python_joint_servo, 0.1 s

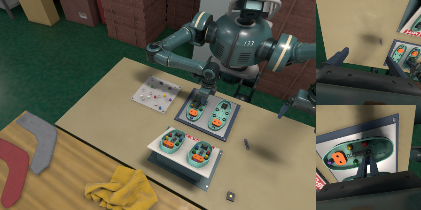R joints 87 22 -85 114 -90 95 0, 353 -28 43, -1 0 -100, -100 -3 1, 10. L joints -31 139 39 78 130 -96 19, 471 342 271, -1 -1 -100, 0 -100 1, 110. Torso joints 263. Base. Camera 1094 148 897, -54 -33 -77, -52 86 -1
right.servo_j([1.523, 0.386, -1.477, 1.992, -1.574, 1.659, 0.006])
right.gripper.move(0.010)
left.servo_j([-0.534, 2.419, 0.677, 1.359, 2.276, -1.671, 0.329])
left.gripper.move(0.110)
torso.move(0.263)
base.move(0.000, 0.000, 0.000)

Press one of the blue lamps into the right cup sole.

right.servo_j([1.513, 0.386, -1.486, 1.991, -1.586, 1.652, 0.004])
right.gripper.move(0.000)
left.servo_j([-0.536, 2.420, 0.677, 1.357, 2.277, -1.671, 0.328])
